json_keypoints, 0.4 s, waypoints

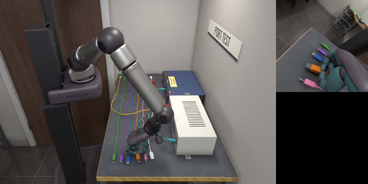R 250 -413 5, 0 0 -100, -97 26 0, 0, tips 17 37 105, 20 52 107, 7 44 69, -9 41 61, -21 40 55. Base. Camera 104 -1018 710, 21 82 -52, 97 -26 -1
{"arm": {"points": [250.3, -412.5, 124.6, 260.0, -415.4, 4.6, 240.7, -410.2, 4.6], "thumb": [16.9, 37.2, 105.2], "index": [19.8, 51.9, 107.0], "middle": [6.7, 43.6, 69.0], "ring": [-9.5, 40.6, 61.0], "little": [-20.7, 39.7, 55.5]}, "base": [0.0, 0.0, 0.000]}

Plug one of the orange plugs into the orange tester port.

{"arm": {"points": [280.5, -368.2, 162.3, 289.0, -369.3, 42.2, 269.1, -370.3, 42.5], "thumb": [18.5, 46.3, 100.6], "index": [20.8, 41.9, 101.0], "middle": [6.7, 43.6, 64.6], "ring": [-10.5, 40.6, 58.1], "little": [-20.7, 40.0, 53.0]}}
